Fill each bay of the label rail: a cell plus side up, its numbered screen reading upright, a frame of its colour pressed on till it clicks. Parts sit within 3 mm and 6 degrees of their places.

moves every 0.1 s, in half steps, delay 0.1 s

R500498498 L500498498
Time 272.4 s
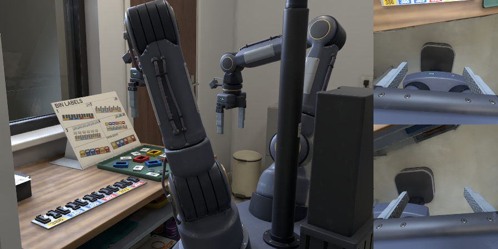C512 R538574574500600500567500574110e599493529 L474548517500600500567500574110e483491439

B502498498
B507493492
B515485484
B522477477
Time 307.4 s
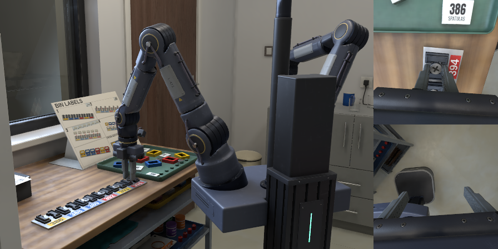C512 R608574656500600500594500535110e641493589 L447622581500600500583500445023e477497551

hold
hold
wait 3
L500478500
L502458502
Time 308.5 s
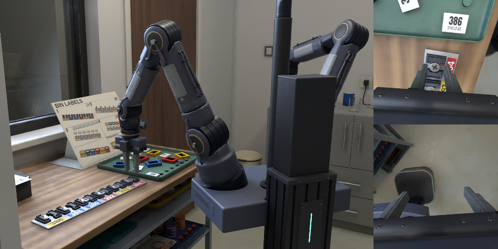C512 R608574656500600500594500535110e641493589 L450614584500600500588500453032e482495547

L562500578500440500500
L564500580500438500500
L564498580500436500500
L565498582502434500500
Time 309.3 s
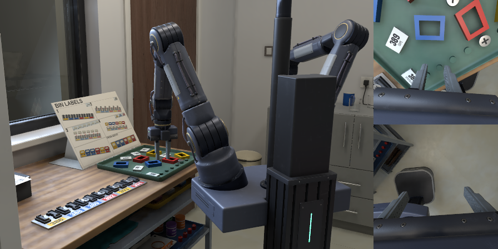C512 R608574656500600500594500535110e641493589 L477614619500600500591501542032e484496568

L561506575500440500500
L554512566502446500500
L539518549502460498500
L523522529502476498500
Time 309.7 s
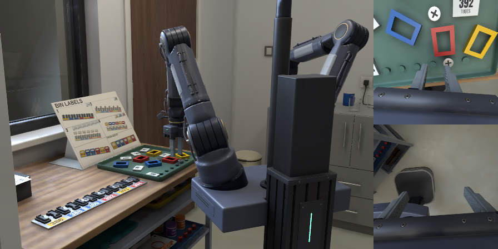C512 R608574656500600500594500535110e641493589 L490615635499600499565501576032e491499582

L510514512502490500500
L504504503
hold
hold
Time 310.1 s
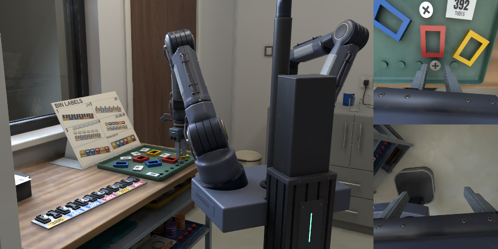C512 R608574656500600500594500535110e641493589 L494618639500600500556500583032e493501588

hold
hold
L499498496
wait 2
L498500498
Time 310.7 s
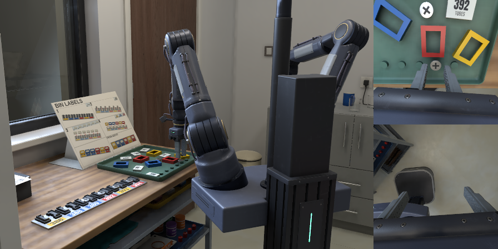C512 R608574656500600500594500535110e641493589 L493618639500600500556500583032e493500587

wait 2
L500510498
L500520498
L500518498
L500512498500498500486
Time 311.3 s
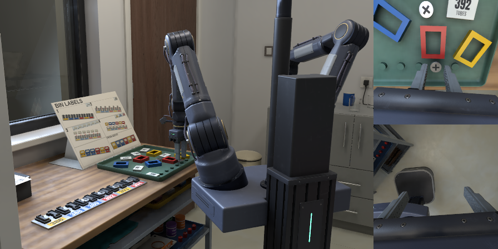C512 R608574656500600500594500535110e641493589 L493621639500600500556500583032e493501589

L500506498
hold
hold
hold
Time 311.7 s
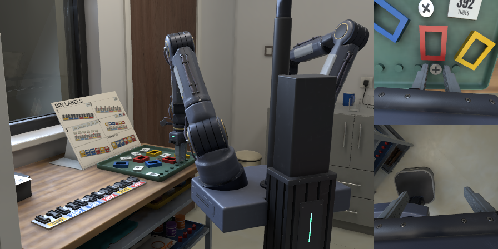C512 R608574656500600500594500535110e641493589 L493623639500600500555500583024e493502590

hold
L500494498500500500492
L500476498
L499456496
L487456481500494500500
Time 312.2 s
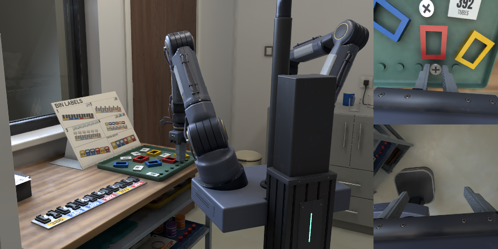C512 R608574656500600500594500535110e641493589 L493620639500600500555500583023e493501589

L473470462500486500500
L457484438500478500500
L444494422500470500500
L436500410500466500500
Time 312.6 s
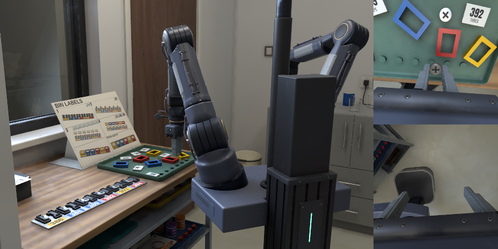C512 R608574656500600500594500535110e641493589 L488614631500600500547500588023e491497579

L435500406500466500500
L434498403498464500500
L434498403498464500500
L432500403500464500500
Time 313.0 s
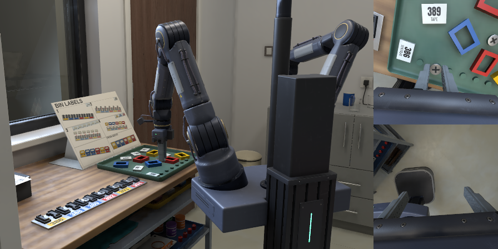C512 R608574656500600500594500535110e641493589 L474614612500600500522500597023e487494564

L433500407500464502500
L433498405498464502500
L435498406498464500500
L434500403500464500500
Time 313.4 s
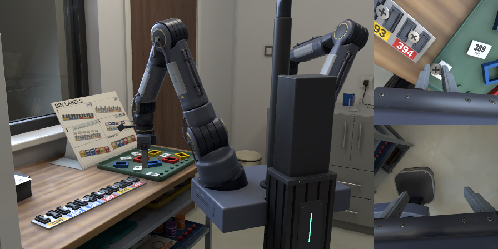C512 R608574656500600500594500535110e641493589 L459614591500600500495500600023e486493552

L433500405500466502500
L433498405500464502500
L435498408498464500500
L435500408498464500500
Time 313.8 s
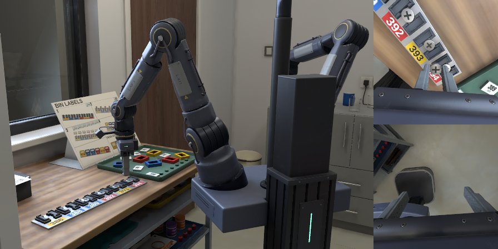C512 R608574656500600500594500535110e641493589 L444614570500600501468499595023e485493546

L433500405500464502500
L435500406500466502500
L434500403500464500500
L433500405500464500500
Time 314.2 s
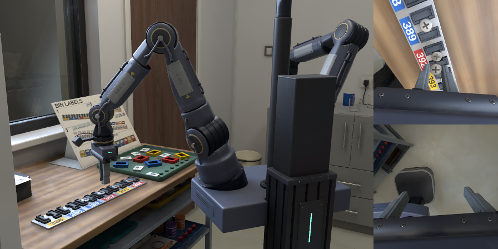C512 R608574656500600500594500535110e641493589 L429614550500600500444500583023e480496550

L435500408498466502500
L439504415498468502500
L448512424500472500500
L462520444500478500500
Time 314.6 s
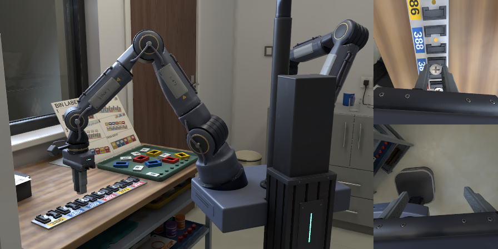C512 R608574656500600500594500535110e641493589 L414614531500600500424500565023e467503553

L478522465500486502500
L491512484
hold
L502498500
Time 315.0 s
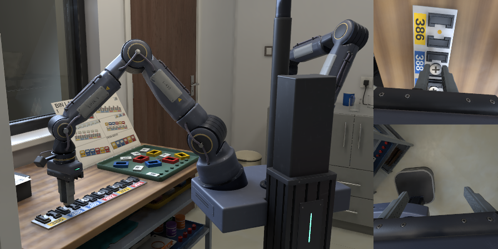C512 R607574656500600500594500535110e641493589 L408618522500600500417500555023e459510553

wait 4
L502498500
hold
L502498500
hold
hold
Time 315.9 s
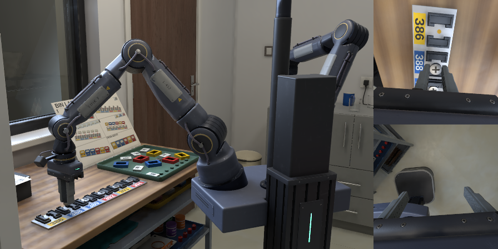C512 R607574656500600500594500535110e641493589 L408618522500600500417500556023e460509553

L502506500
L502514502
L502516502
L502514500500500500510
L502510498500500500509
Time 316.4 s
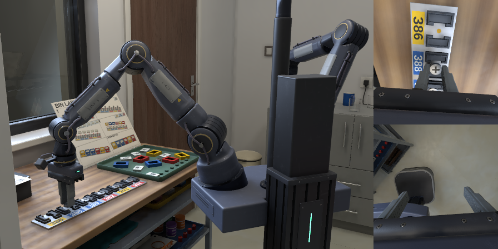C512 R607574656500600500594500535110e641493589 L408621523500600500417500556023e458510553

L502504498
hold
hold
hold
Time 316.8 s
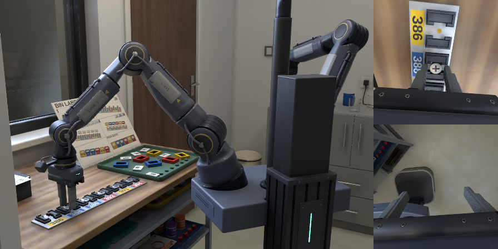C512 R607574656500600500594500535110e641493589 L408622523500600500417500556032e458511554

hold
hold
L502478500
L504460503
L510456520500504500500
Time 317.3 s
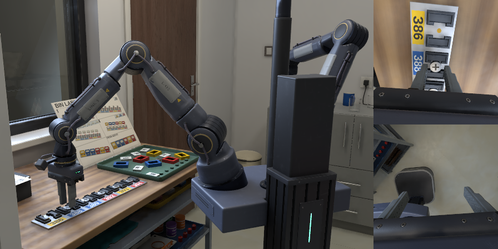C512 R607574656500600500594500535110e641493589 L408620523500600500417500556032e458510553

L522466543500508500500
L535480570500512500500
L543492590500516500500
L548498599500518500500
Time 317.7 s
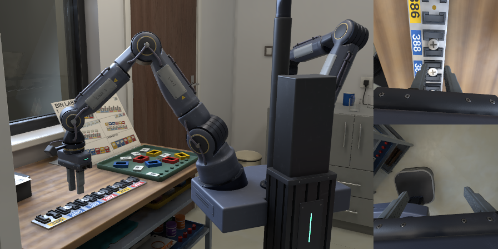C512 R608574656500600500594500535110e641493589 L414614535500600500421500561032e467503554

L552498606502520500500
L554498609502520500500
L554498611500520500500
L552498610500520498500
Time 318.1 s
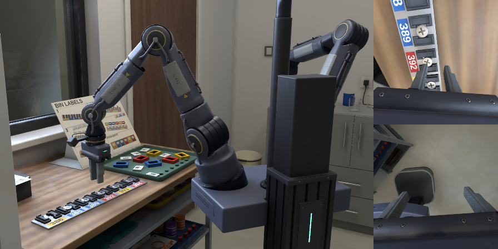C512 R608574656500600500594500535110e641493589 L425614558499600500431500572032e477497555

L552500610500520498500
L554500611500520500500
L552498608502520500500
L552498606502518500500
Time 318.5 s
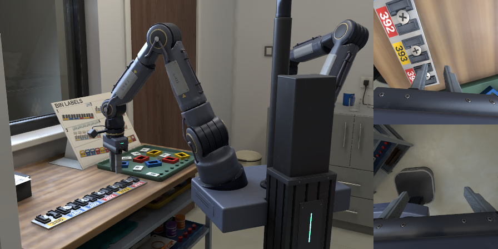C512 R608574656500600500594500535110e641493589 L437614582500600499443500582032e482495559

L552500608500518498500
L554498611500520498500
L552498608502520500500
L552498608502520500500
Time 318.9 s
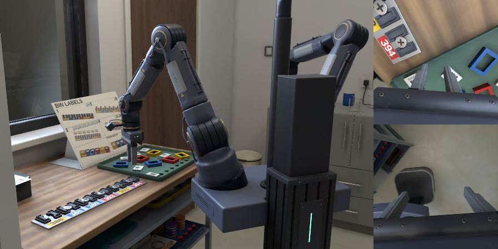C512 R608574656500600500594500535110e641493589 L448614606500600499456500590032e485496569

L550500606500520500500
L552500608500520500500
L552500606502518498500
L546504597502518498500
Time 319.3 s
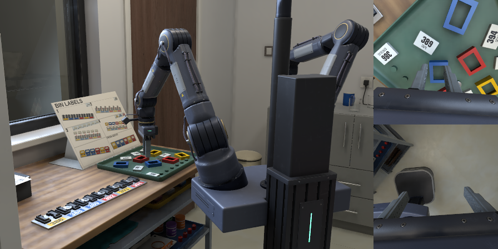C512 R608574656500600500594500535110e641493589 L460614630500600499470501595032e490499582

L540512585502516500500
L532520563502512500500
L519522536500508500500
L507514516
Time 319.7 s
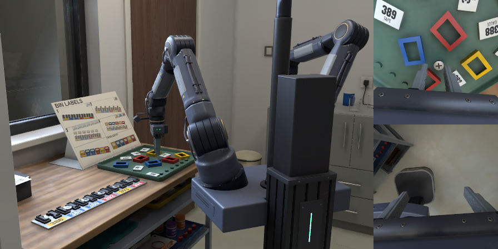C512 R608574656500600500594500535110e641493589 L468617647500600500480500598032e493504594

hold
L500498498
L500498498
hold
hold
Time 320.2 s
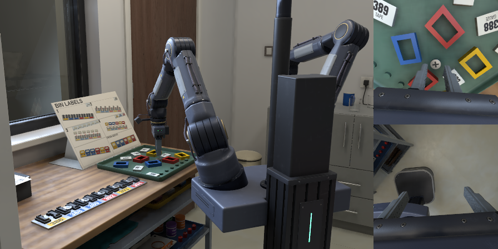C512 R608574656500600500594500535110e641493589 L469618648500600500481500598032e493506597

L499500496
hold
hold
L498498498
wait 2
L500496498502508500500
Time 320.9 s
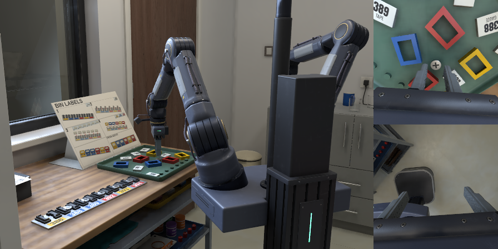C512 R608574656500600500594500535110e641493589 L468618648500600500481500598032e493506596

L500492498502518500500
L502492498500526500500
L502498500500532500500
L502506500500526500500
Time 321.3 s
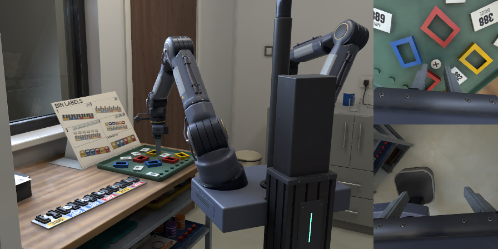C512 R608574656500600500594500535110e641493589 L469617648500600500496500600032e492505595

L500512498500516500500
L500522498500508500500
L500530498
L500524498
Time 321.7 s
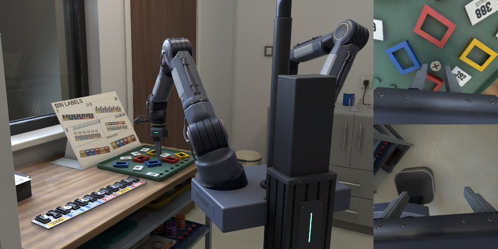C512 R608574656500600500594500535110e641493589 L469621648500600500507500600032e491507596

L500512498500500500486
L500506498
hold
hold
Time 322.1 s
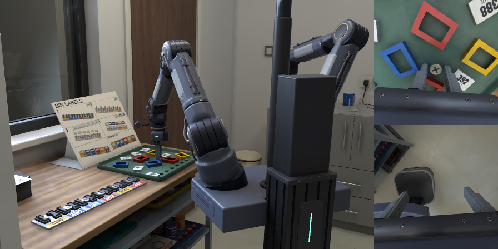C512 R608574656500600500594500535110e641493589 L469624648500600500507500600028e490509598

hold
hold
L500494498500500500492
L500474498
L499454496
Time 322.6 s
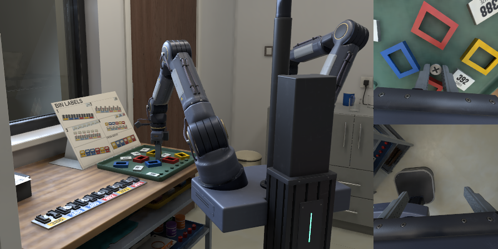C512 R608574656500600500594500535110e641493589 L469624648500600500507500600023e490509598

L490450480500496500500
L480458457500492500500
L469474433500486500500
L458492414500482500500
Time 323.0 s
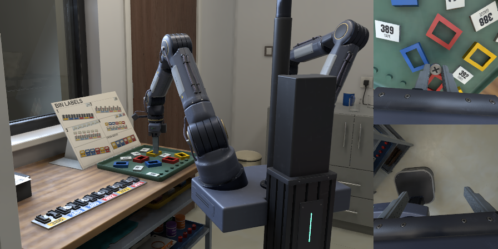C512 R608574656500600500594500535110e641493589 L466614642500600500503500600023e491503591

L452500401500478500500
L451498398500478500500
L450498394500478500500
L451500397498478500500
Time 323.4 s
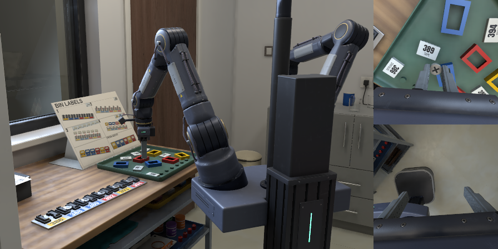C512 R608574656500600500594500535110e641493589 L455614621500600501486499599023e487498578

L450500394498478500500
L451498397500478500500
L451498397500478500500
L451498397500478500500
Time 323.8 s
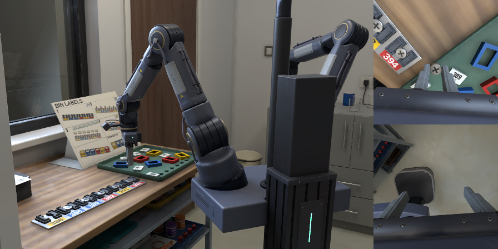C512 R608574656500600500594500535110e641493589 L444614598500600501470500595023e483496566

L450500394498478500500
L452500395498478502500
L451498397500478502500
L449498396500478500500
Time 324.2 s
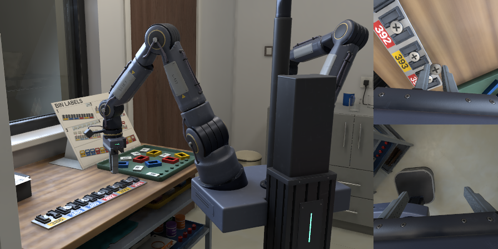C512 R608574656500600500594500535110e641493589 L433614576500600500454500589023e480496558

L450500394500478500500
L451500397500480500500
L451498397500478502500
L451498397498478502500
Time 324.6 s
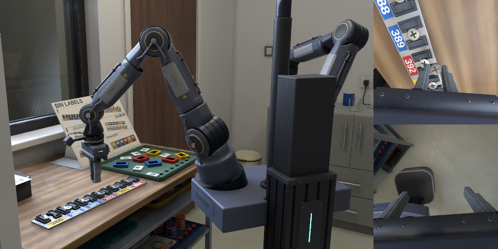C512 R608574656500600500594500535110e641493589 L421614553500600501440500580023e476498555

L453500399498478500500
L451500397500478500500
L451498397500478500500
L451500397500478502500
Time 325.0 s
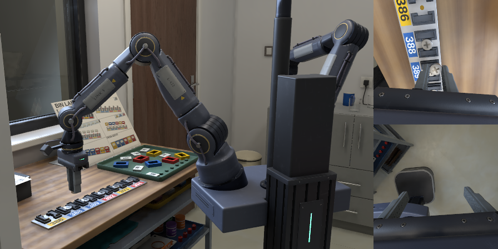C512 R607574656500600500594500535110e641493589 L410614531501600500427500569023e466504554

L456506406500480502500
L463510417500484500500
L473516440500488500500
L483522462500492502500
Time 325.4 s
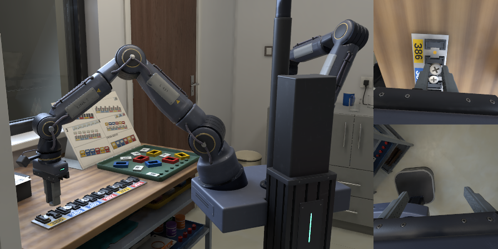C512 R607574656500600500594500535110e641493589 L400616511501600500419500558023e455514550

L493514482
L499504494
hold
hold
hold
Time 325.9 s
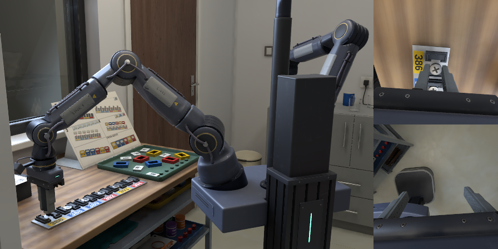C512 R607574656500600500594500535110e641493589 L398619508500600500417500556023e451518548

L502498500500498500500
L502502498
L502510498
L502514498
L502514500
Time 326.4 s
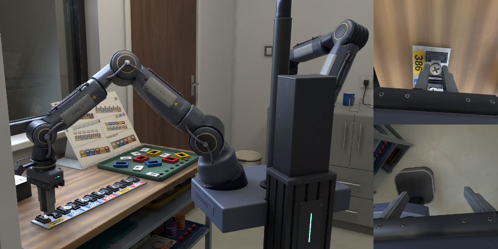C512 R607574656500600500594500535110e641493589 L398620508500600500417500555023e451519548

L502510500500500500510
L502506500500500500509
L500504500
hold
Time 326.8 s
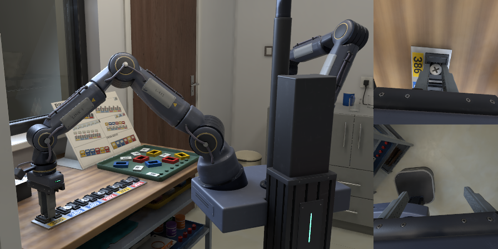C512 R607574656500600500594500535110e641493589 L399622508500600500417500555023e450520548

hold
hold
hold
hold
L502478500
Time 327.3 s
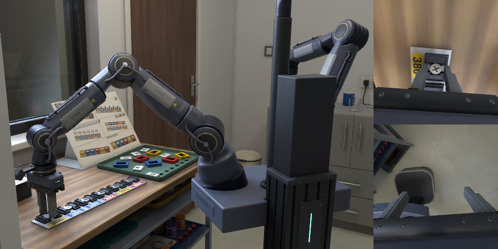C512 R607574656500600500594500535110e641493589 L398623508500600500417500555032e450520548

L504460503500502500509
L506456520500504500500
L512464543500506500500
L519480571500510500500
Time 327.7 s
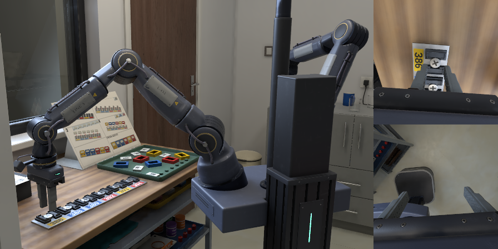C512 R607574656500600500594500535110e641493589 L399616510500600500418500557032e453516549

L523492592500516500500
L526498605500518500500
L527498609500516500500
L528498614500518500500
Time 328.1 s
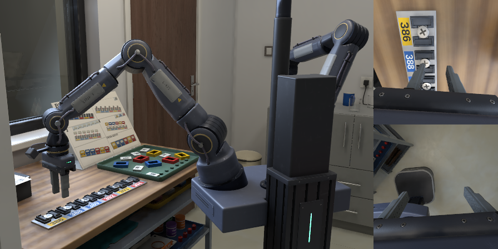C512 R607574656500600500594500535110e641493589 L403614528500600500424500565041e461509554

L528498614500518500500
L526498613500518500500
L527498611500518500500
L528498614502518498500
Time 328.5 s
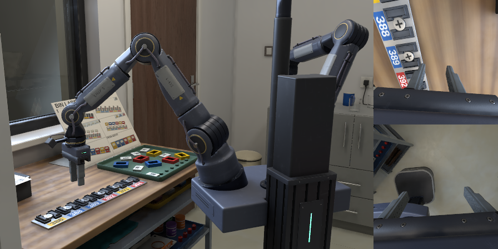C512 R607574656500600500594500535110e641493589 L409614553500600500433500575041e468504560

L528498614502518498500e519496538
L527500609500516500500
L527500611500518500500
L527498611500518500500
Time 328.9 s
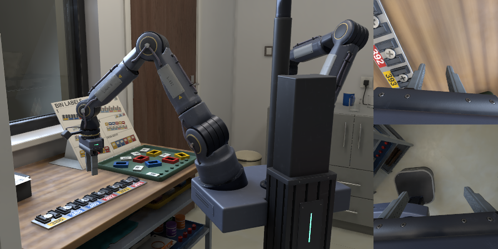C512 R607574656500600500594500535110e641493589 L415614578500600500444500583041e472502568

L528498614502518500500
L527498611502518500500
L527498609500518500500
L527498609500518500500
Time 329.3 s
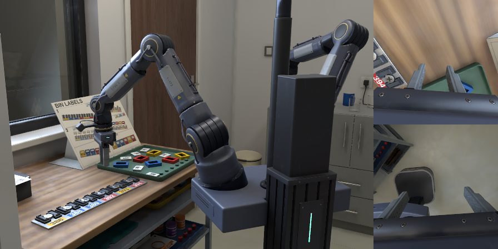C512 R608574656500600500594500535110e641493589 L421614603500600500456500590041e475504578

L528498614502518500500
L526500613502516500500
L527500611500518500500
L525506601500516500500
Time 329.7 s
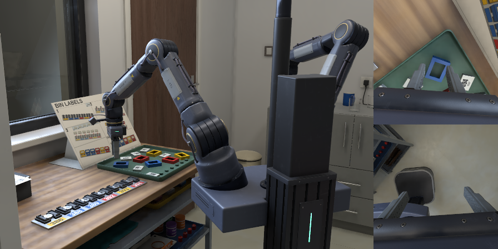C512 R608574656500600500594500535110e641493589 L427614628500600500468500595041e478509590

L523512590502514500500
L516520564502510500500
L510522541502508500500
L504514519
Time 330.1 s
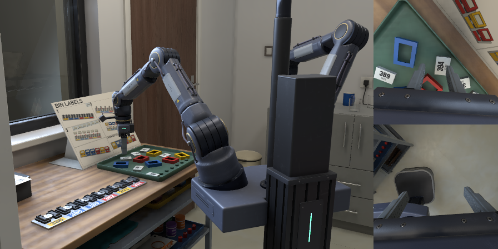C512 R608574656500600500594500535110e641493589 L432616647500600500478500598041e479516600

hold
hold
hold
hold
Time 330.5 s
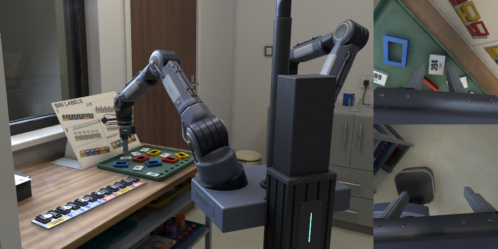C512 R608574656500600500594500535110e641493589 L433618650500600500480500598041e479518602

L502506500
L504514503500498500500
L502520502
L500524500500500500500
